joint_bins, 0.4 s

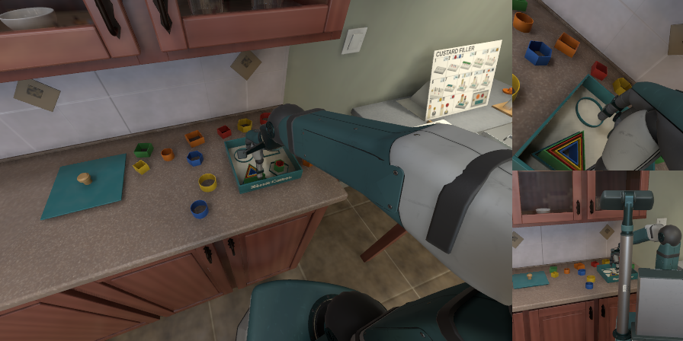R joints -30 -11 125 29 7, 422 231 986, -3 7 -100, 91 41 0, 59, tips 15 -4 124, 15 97 125, 6 44 74. Torso joints 478. Base. Head 6 50. Camera 17 181 1426, 64 7 -76, 11 -99 0

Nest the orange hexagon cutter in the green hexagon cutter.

158 128 129 127 68 91 128 133 128 128 122 128 128 128 128 128 128 128 128 128 128
